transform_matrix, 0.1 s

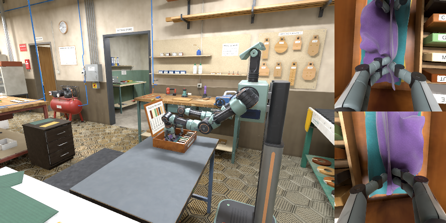R 639 -91 841, 12 16 -98, 99 -1 12, 8, tips 0 -13 145, 12 11 146, -12 12 146. L 635 59 854, 5 -36 -93, -100 1 -5, 0, tips 0 5 144, 12 -6 146, -12 -6 146. Base. Camera 44 1378 1458, 41 -88 -24, -91 -43 0
right matrix: -0.013 0.992 0.124 0.639 0.988 -0.006 0.157 -0.091 0.157 0.124 -0.980 0.841; gripper: 0.008; thumb: 0.000 -0.013 0.145; index: 0.012 0.011 0.146; middle: -0.012 0.012 0.146
left matrix: -0.023 -0.999 0.046 0.635 -0.935 0.005 -0.355 0.059 0.355 -0.051 -0.934 0.854; gripper: 0.000; thumb: 0.000 0.005 0.144; index: 0.012 -0.006 0.146; middle: -0.012 -0.006 0.146
base: 0.000 0.000 0.000

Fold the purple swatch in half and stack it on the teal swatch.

right matrix: -0.016 0.990 0.141 0.638 0.987 -0.007 0.163 -0.098 0.162 0.142 -0.977 0.840; index: 0.012 0.012 0.146
left matrix: -0.023 -0.999 0.047 0.635 -0.935 0.005 -0.355 0.059 0.355 -0.052 -0.934 0.854; thumb: 0.000 -0.004 0.139; index: 0.012 0.001 0.142; middle: -0.012 0.002 0.142
